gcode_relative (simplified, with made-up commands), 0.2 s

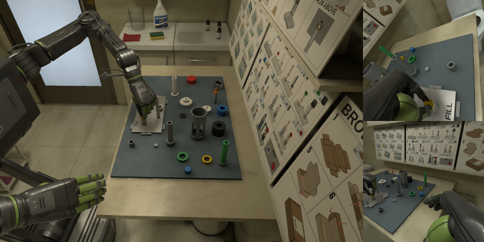R 439 -219 181, -8 64 -76, 94 30 16, 96, tips 15 -12 123, 21 106 124, 4 106 125, -13 107 122, -28 104 102. L 494 180 67, -1 0 -100, -70 71 0, 0, tips 16 -37 124, 16 -56 125, 7 -45 62, -10 -42 56, -22 -42 51. Base. Camera 729 -504 674, -9 74 -67, 99 12 0

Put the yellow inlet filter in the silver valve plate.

T2 G91 G1 X0.3 Y0.1 Z0.7 A0.0 B0.0 C0.2 S0.5
T2 M100 (thumb) -1.5 10.1 2.7
T2 M100 (index) -1.4 -8.5 3.0
